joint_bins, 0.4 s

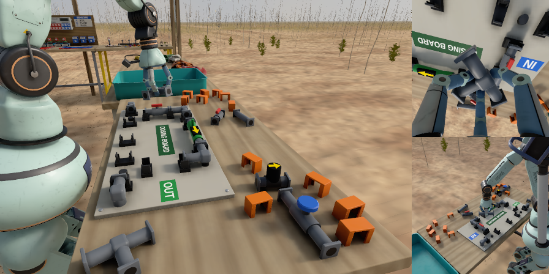R joints -23 5 126 -17 40 -20, 337 112 964, 8 -11 -99, 55 83 -5, 31, tips 0 -20 145, 24 14 146, -19 11 145. Torso joints 251. Base. Camera 67 -740 1197, 44 79 -43, 87 -49 -1

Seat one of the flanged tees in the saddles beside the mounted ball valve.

81 129 141 109 129 93 29 128 128 128 128 128 128 128 128 128 128 128 128 128
